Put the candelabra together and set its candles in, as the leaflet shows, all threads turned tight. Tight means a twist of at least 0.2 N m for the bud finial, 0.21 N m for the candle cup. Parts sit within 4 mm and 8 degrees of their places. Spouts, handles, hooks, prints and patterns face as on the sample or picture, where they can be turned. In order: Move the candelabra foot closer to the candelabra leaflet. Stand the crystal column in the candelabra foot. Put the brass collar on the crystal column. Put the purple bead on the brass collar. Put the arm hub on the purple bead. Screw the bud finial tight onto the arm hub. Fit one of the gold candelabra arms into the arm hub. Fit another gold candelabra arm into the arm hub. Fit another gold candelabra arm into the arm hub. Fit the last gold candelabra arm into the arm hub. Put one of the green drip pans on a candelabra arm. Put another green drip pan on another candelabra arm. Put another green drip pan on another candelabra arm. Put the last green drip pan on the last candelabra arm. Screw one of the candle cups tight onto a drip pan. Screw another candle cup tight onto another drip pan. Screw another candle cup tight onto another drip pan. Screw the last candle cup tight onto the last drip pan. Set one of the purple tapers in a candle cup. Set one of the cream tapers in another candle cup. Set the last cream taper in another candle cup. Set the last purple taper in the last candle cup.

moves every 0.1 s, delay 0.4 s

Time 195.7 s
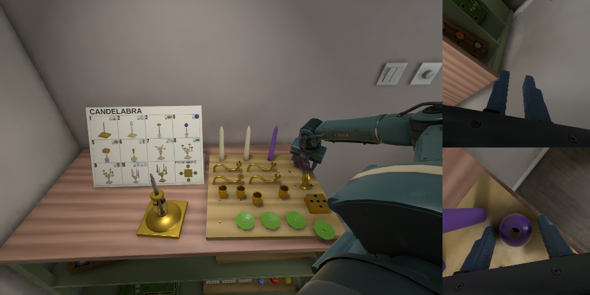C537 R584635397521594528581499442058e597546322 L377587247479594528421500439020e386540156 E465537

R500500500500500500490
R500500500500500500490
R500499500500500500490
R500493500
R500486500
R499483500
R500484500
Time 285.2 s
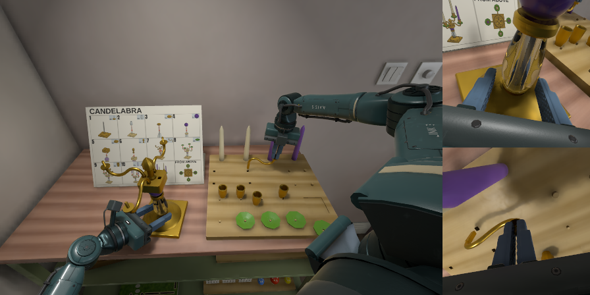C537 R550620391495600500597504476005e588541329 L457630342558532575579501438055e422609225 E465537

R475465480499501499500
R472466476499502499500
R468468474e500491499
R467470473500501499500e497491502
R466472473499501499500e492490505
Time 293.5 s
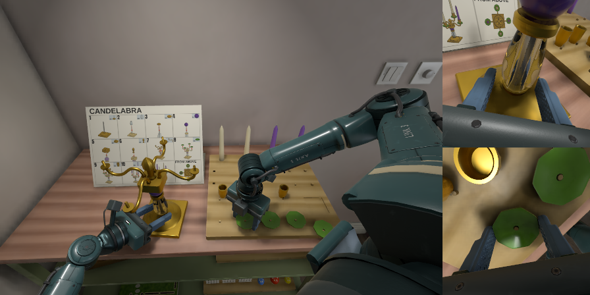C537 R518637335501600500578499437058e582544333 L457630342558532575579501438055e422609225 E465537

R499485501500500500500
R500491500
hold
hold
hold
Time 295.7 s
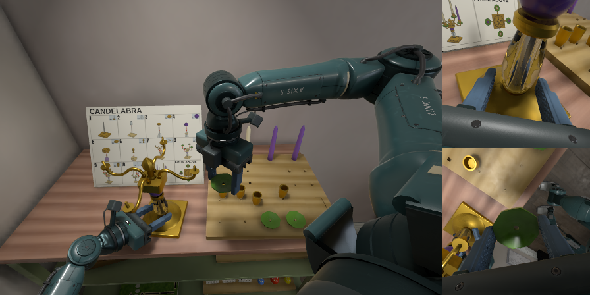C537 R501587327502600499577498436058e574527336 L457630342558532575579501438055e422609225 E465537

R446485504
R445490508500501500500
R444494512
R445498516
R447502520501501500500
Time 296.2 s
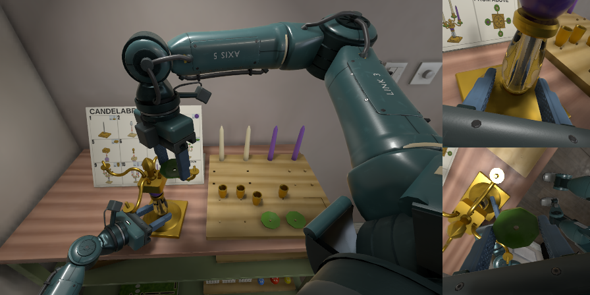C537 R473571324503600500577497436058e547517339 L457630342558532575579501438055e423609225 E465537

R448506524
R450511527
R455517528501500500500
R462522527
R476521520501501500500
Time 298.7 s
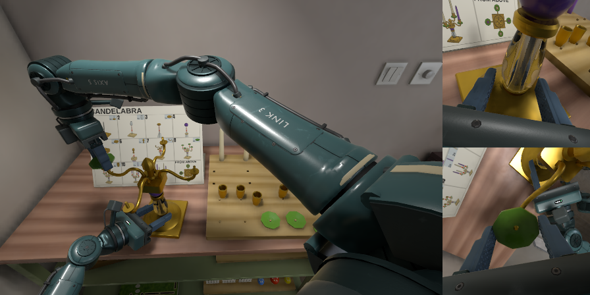C537 R424584343505600500575496434058e494529324 L457630342558532575579501438055e423609225 E465537

hold
hold
R500501501500500500514
hold
hold
hold
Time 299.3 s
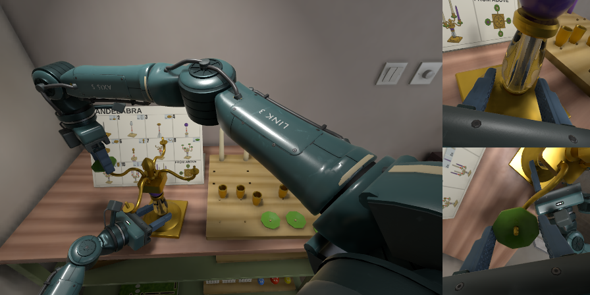C537 R425587343505600500575496434058e494530325 L457630342558532575579501438055e423609225 E465537

R500499501
R502494503
R505486506499499500500
R511476511499498500500
R520469516500496500500
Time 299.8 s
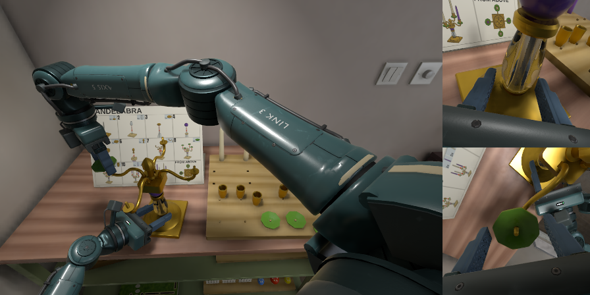C537 R425587343505600500575496434072e495530325 L457630342558532575579501438055e423609225 E465537

R533472518500491500500
R544482517499486500500
R550494514499483501500e554488523
R552502509499482501500e557495521
R553509505499482500500e557501517
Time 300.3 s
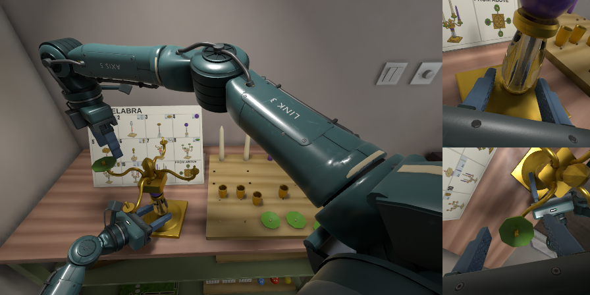C537 R431576348505600500578496437072e499525327 L457630342558532575579501438055e423609225 E465537

R553513502499482500500
R553516499500482500500
R552517496500483500500
R550519495499484500500
R550521494499484500500
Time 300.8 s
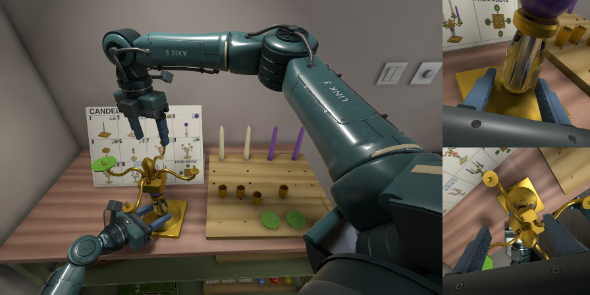C537 R458575353503600500593497464072e526521339 L457630342558532575579501438055e422609225 E465537

R550523492499484500500
R548523491500485500500
R547524490500486500500
R547526489499486500500
R546527488499487500500
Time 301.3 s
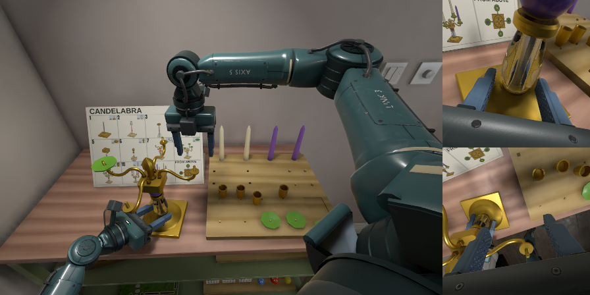C537 R486585351502600500600498495072e555526341 L457630342558532575579501438055e423609225 E465537

R545528487500487500500
R544529487500487500500
R543531487500488500500
R540533487500489500500
R538536486499490500500
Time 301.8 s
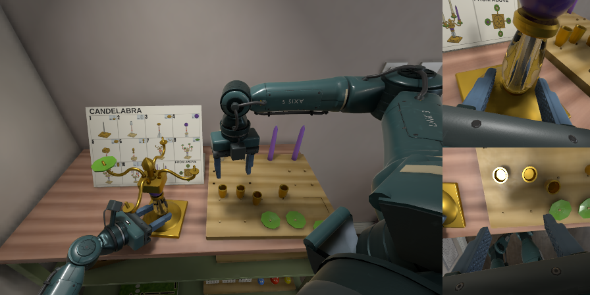C537 R508597346502600500598498518072e581535334 L457630342558532575579501438055e422609225 E465537

R532539488499492500500
R525539490500494500500
R514531494500496500500
R507521498
R502510500
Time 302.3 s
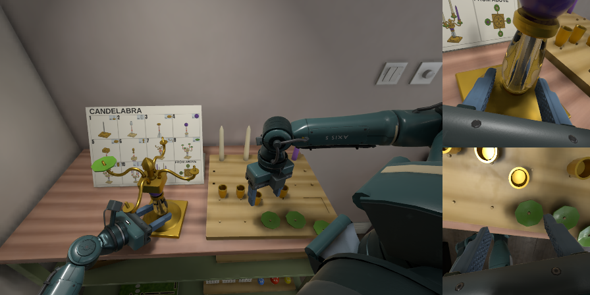C537 R532616337501600500591499541072e600542319 L457630342558532575579501438055e422609225 E465537

hold
hold
hold
hold
hold
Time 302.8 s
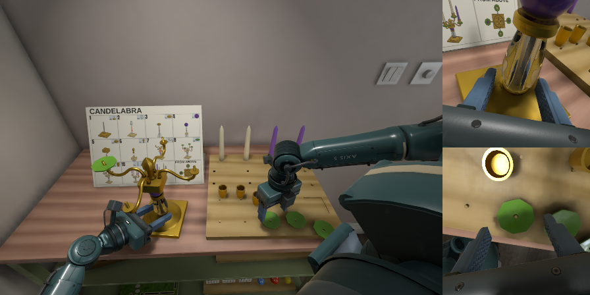C537 R538628335501600500589499545072e603544315 L457630342558532575579501438055e423609225 E465537

R499500501
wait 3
R500505500
R500511500
R500517500
R500519500
R500517500
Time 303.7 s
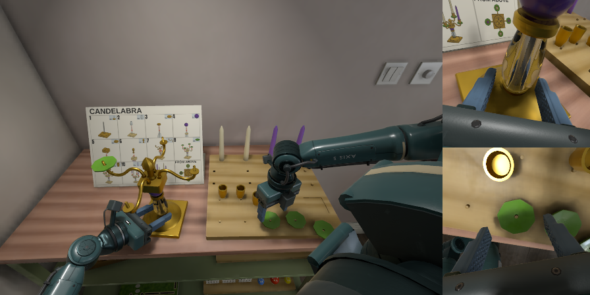C537 R538627335501600500589499545072e603544315 L457630342558532575579501438055e422609225 E465537

R500513501
R500507501
hold
hold
R500500500501501500460
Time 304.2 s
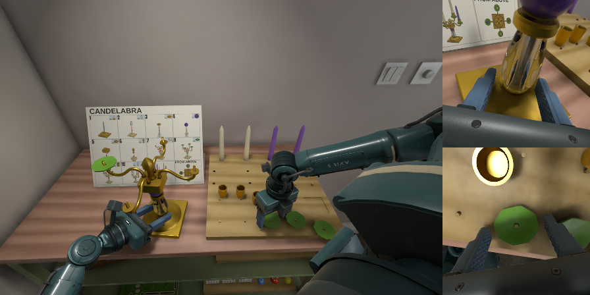C537 R538636335501600500589499545072e601545318 L457630342558532575579501438055e423609225 E465537

R500500500501501500460
R500501500500500500460
R499501500499500500490
R499500500500500500490
R500494501500500500490
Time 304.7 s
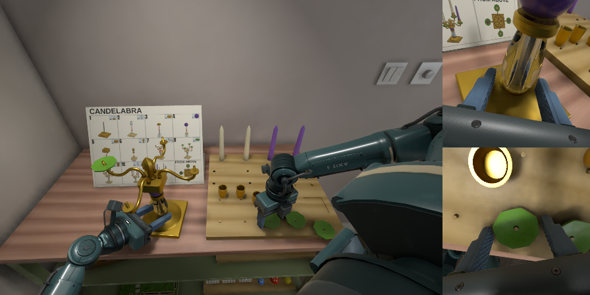C537 R538637335501600500590499544066e600545319 L457630342558532575579501438055e422609225 E465537

R500487501
R500483501
R500485500
R500491500
hold
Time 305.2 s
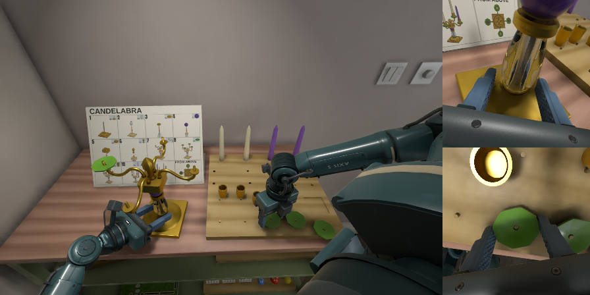C537 R538635335501600500590499544058e601545318 L457630342558532575579501438055e423609225 E465537

hold
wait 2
R498493501
R495485503
R486474507500499500500
R477467511
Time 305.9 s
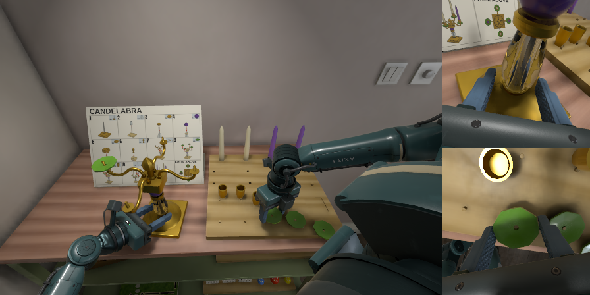C537 R538630335501600500590499544058e603544316 L457630342558532575579501438055e422609225 E465537

R468463514499498500500e479491523 Le499500500
R463464516
R461465518500498500500
R460467518
R459469518500498500500
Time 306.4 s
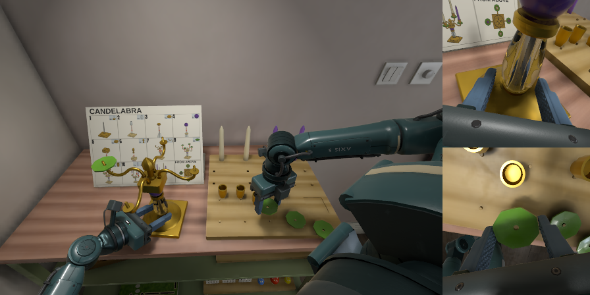C537 R534622337501600501589499545058e601543318 L457630342558532575579501438055e422609225 E465537

R458470518499498500500
R457471519499498500500
R456472520500498500500e457483517
R456474520500498500500e456484514
R455474520500498501500e456486511
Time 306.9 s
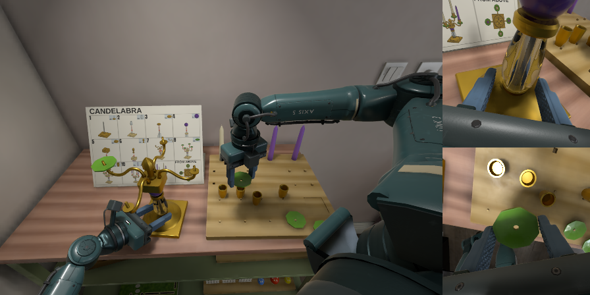C537 R512602346501600500588499548058e584536332 L457630342558532575579501438055e422609225 E465537

R455476520500498501500e454487508
R454477520
R453480520500498500500
R453482521500497500500
R454489521
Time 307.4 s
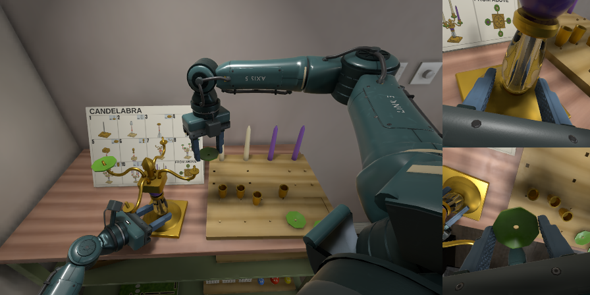C537 R489587356501600498586500551058e561528340 L457630342558532575579501438055e422609225 E465537

R458497519500499501500
R471505514500499501500
R486511509
R496509505
hold
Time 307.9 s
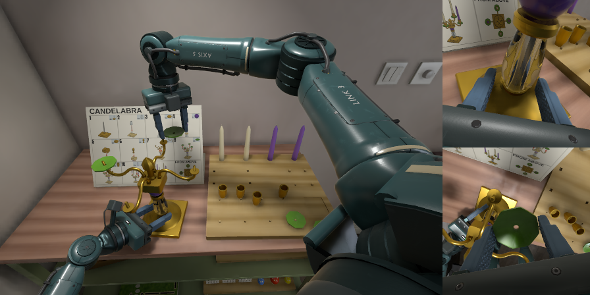C537 R464577367501600498584500554058e533524341 L457630342558532575579501438055e422609225 E465537

hold
hold
hold
hold
R501501500
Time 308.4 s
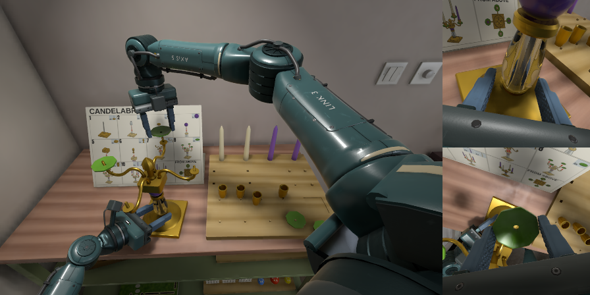C537 R456579370501600498583501555058e522527339 L457630342558532575579501438055e422609225 E465537

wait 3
R500505501501500500500
R500509501
R500510501
R500509501
R500509501
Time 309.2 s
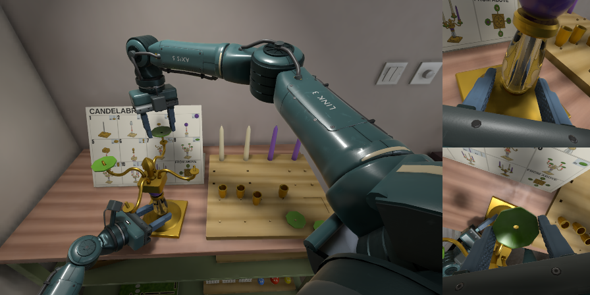C537 R456579370501600498584501555058e523527339 L457630342558532575579501438055e422609225 E465537

R500509501
R500508501
R500508500
hold
hold
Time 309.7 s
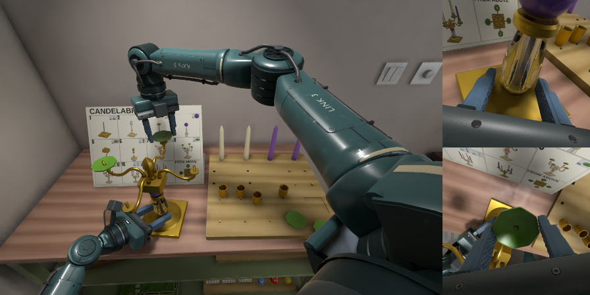C537 R456584370501600499583500555058e524529340 L457630342558532575579501438055e422609225 E465537

hold
R500501501500500500514
hold
hold
hold
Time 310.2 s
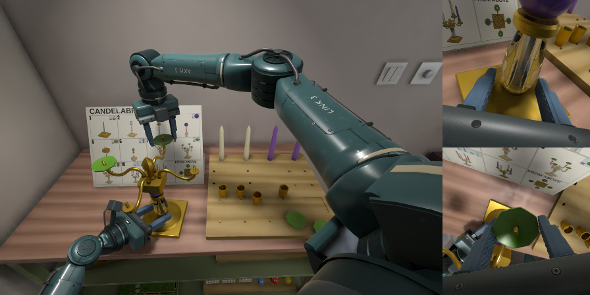C537 R456586370501600499584500555058e524530340 L457630342558532575579501438055e422609225 E465537

R500497499
R502490496
R511484491500499500500
R524481486
R537486482500498500500
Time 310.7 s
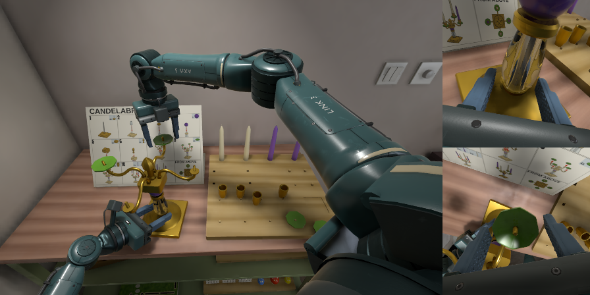C537 R456587370501600499584500555072e524530340 L457630342558532575579501438055e422609225 E465537

R547498480500497500500
R552508481500497500500e556500500
R553513482500497499500
R552516483499497499500
R552519484499497500500
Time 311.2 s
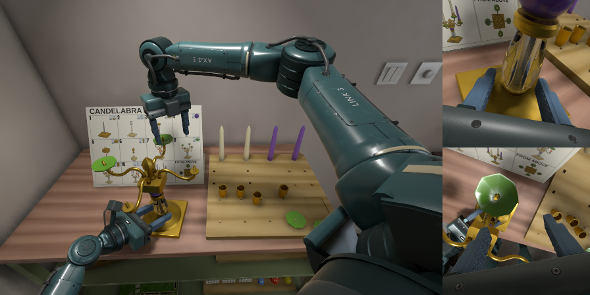C537 R468579363500600500582500557072e536526341 L457630342558532575579501438055e422609225 E465537

R552521484499497500500
R551522484500497499500
R550523485500497499500
R550524485499497499500
R549525486499497500500
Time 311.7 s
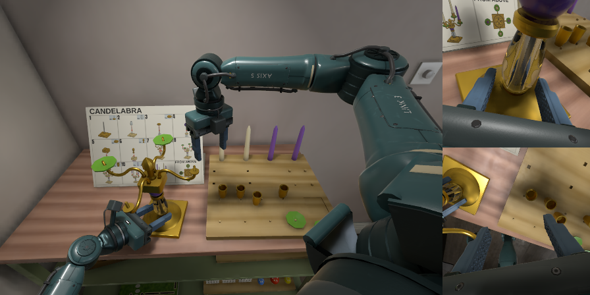C537 R495587354500600500579500561072e565529339 L457630342558532575579501438055e422609225 E465537

R548525486500497500500
R549527486500497499500
R548528487500497499500
R546530487500497500500
R545532487500497500500e527511458
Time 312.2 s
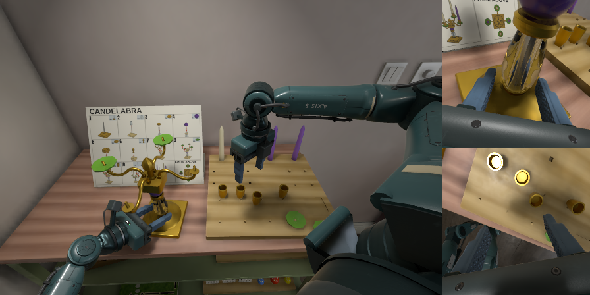C537 R522599346500600500575500566072e591538327 L457630342558532575579501438055e422609225 E465537

R542534488500497499500e522509462
R538536490e516507468
R529532492500498500500
R516524496500499500500
R506515499
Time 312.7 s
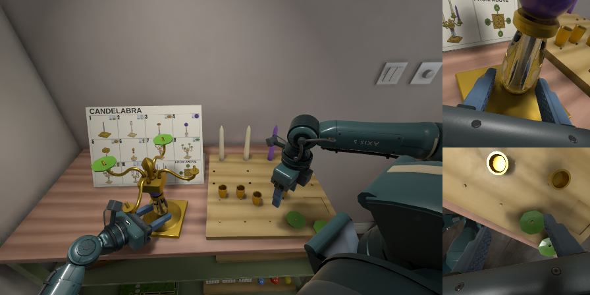C537 R547615339500600500572500570072e610545306 L457630342558532575579501438055e422609225 E465537

R501507501
hold
R500500500
hold
R500502500
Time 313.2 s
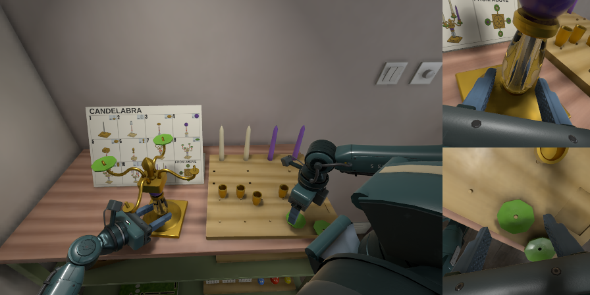C537 R557628336501600500570500571072e615546297 L457630342558532575579501438055e422609225 E465537

R500507500
R499513500499499500500
R499517500
R500518500
R500515500
R500510501
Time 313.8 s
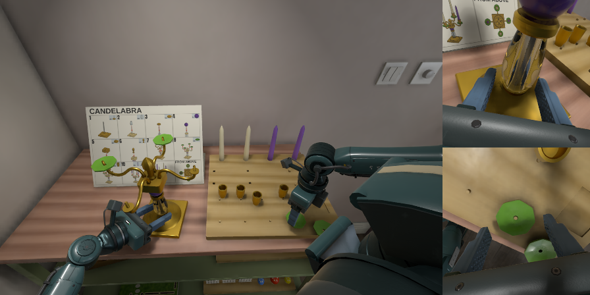C537 R557629335501600500570500571072e614546297 L457630342558532575579501438055e422609225 E465537

hold
R500501500
R500500500500500500460
R500500500500500500460
R500500500500500500460
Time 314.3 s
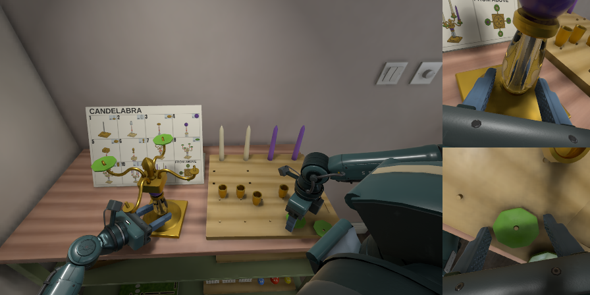C537 R557637335501600499569500572072e612545302 L457630342558532575579501438055e422609225 E465537

R500500500500500500460
R500501500500500500490
R500501500500500500490
R500499500500500500490
R500494501
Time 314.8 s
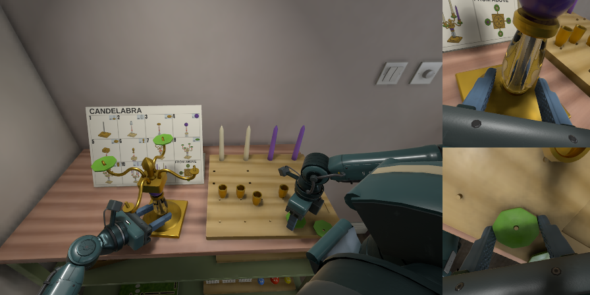C537 R557637335501600499569500572058e612545302 L457630342558532575579501438055e422609225 E465537

R499487501
R499484501
R500485500
R500490501
hold
hold
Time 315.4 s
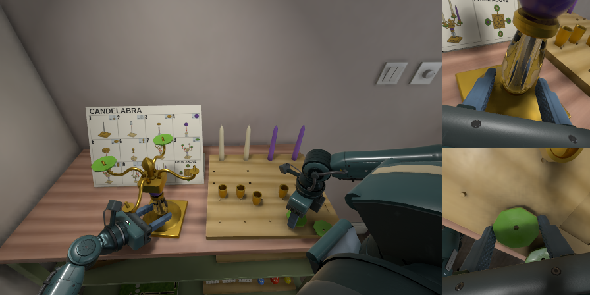C537 R557633335501600499569500572058e613545300 L457630342558532575579501438055e422609225 E465537

hold
R498494500
R493486501
R482476502
R471469503
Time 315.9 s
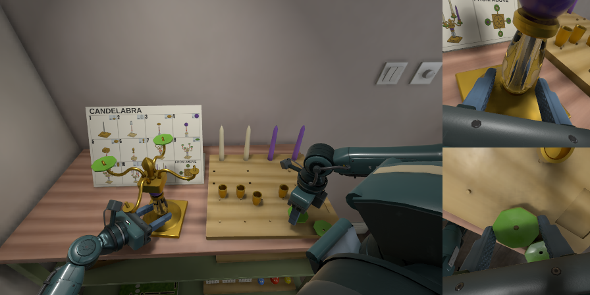C537 R557630335501600499569500572058e614545298 L457630342558532575579501438055e422609225 E465537

R463465503
R458466502
R455468500500499500500
R454468499
R454469498
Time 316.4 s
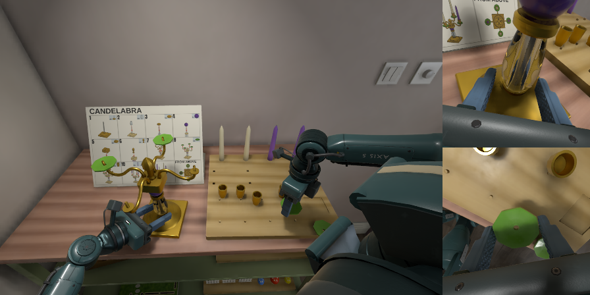C537 R548618336501600500569500572058e612545301 L457630342558532575579501438055e422609225 E465537

R453470497
R453472496500499500500
R453472495e458480531
R452472493
R452473492
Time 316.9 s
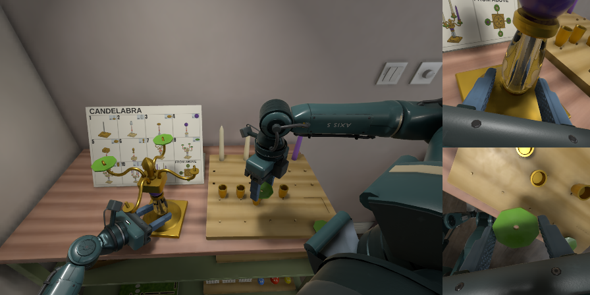C537 R524601335501600500569499573058e599541320 L457630342558532575579501438055e422609225 E465537

R453475490500499501500
R453475489
R452476487501499500500e450479511
R452478486e448480507
R452480484e448483503
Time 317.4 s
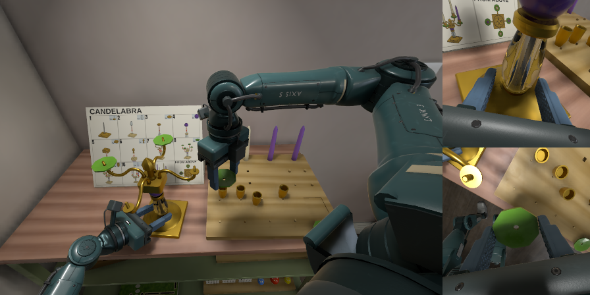C537 R499586332501600501568499573058e576532336 L457631342558532575579501438055e422609225 E465537

R452482482e449484499
R451486478500499501500
R453492476
R458506477500499500500
R466518480
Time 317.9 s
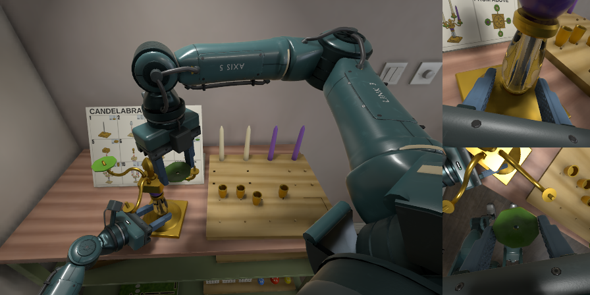C537 R474574324501600502567498574058e549522341 L457630342558532575579501438055e422609225 E465537

R480522487
R492518495
R499511500
hold
hold
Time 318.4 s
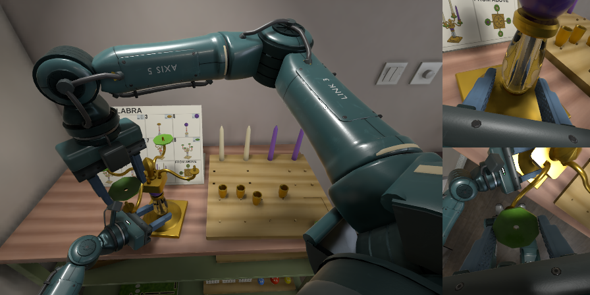C537 R454575313502600502566497575058e523519337 L457630342558532575579501438055e422609225 E465537

hold
R500503500501500501500
R500507500
R500509500
R500509501
R500509501
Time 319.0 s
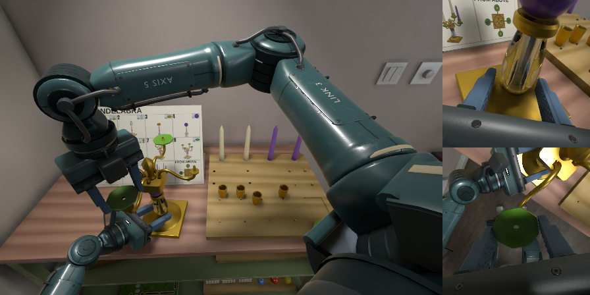C537 R452580311501600502566498575058e521521337 L457630342558532575579501438055e422609225 E465537

R501509501
R500508501
R500507501
R500504501
R500502501
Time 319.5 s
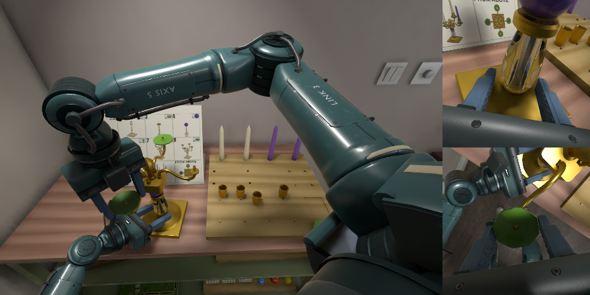C537 R452584311500600503566498575058e521523338 L457630342558532575579501438055e422609225 E465537

hold
hold
R500500501500500500514
hold
hold
hold
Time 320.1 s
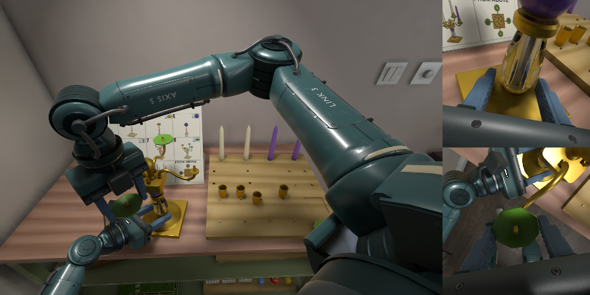C537 R452586311500600503566498575058e521524338 L457630342558532575579501438055e422609225 E465537

R500499500
R502494498
R507487497
R518481504500499500500
R529479513
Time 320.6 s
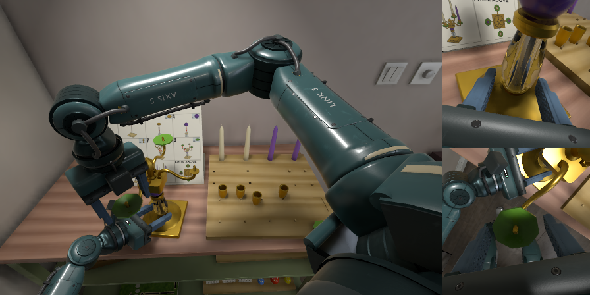C537 R452586312500600503566498575072e521524338 L457630342558532575579501438055e422609225 E465537

R538487523500499500500e544494506
R544497529
R548504530499498499500
R550508528
R550511525
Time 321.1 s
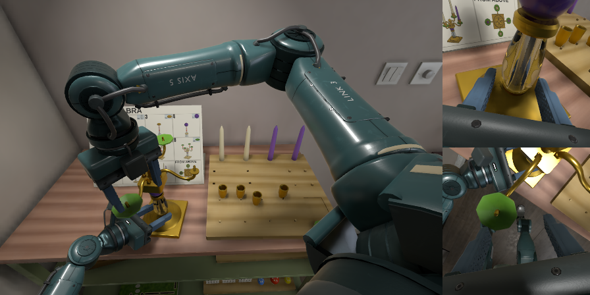C537 R461578314500600503566498576072e529521339 L457630342558532575579501438055e422609225 E465537

R551512521500499500500
R552513518500498500500
R553515516499498499500
R553516513
R553517510499499499500
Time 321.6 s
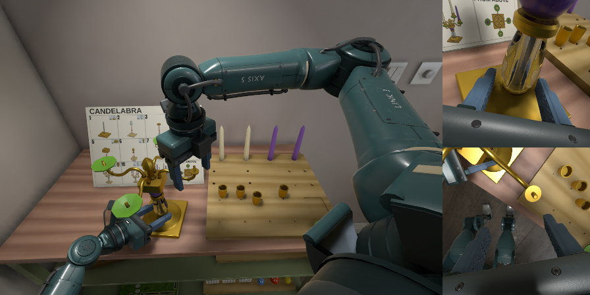C537 R487581328500600502564498577072e557525340 L457630342558532575579501438055e422609225 E465537

R553518506
R553519504500499500500
R554520502500499500500
R553520500
R552522497499499499500e534517450
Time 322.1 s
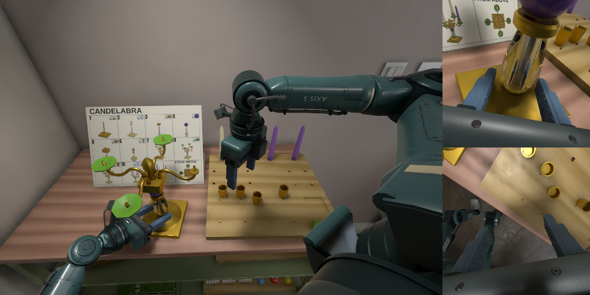C537 R515589335500600501562499579072e587535330 L457630342558532575579501438055e422609225 E465537

R551523496499498499500
R549525494
R550527492
R548529490500499500500
R545531489e510505453
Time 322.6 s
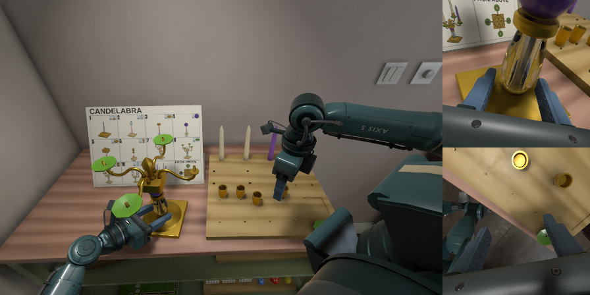C537 R543600335500600500560500580072e610544306 L457630342558532575579501438055e422609225 E465537

R539535489e506504462
R531537491500499499500e503500476
R519531494e502499488
R508521497
R502510500
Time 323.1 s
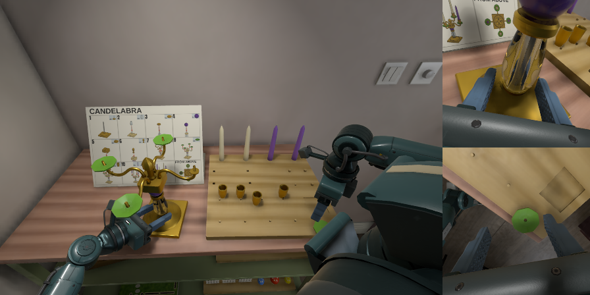C537 R568616330500600499559501581072e620549279 L457630342558532575579501438055e422609225 E465537

hold
hold
R500500500
R500501500
R499505500
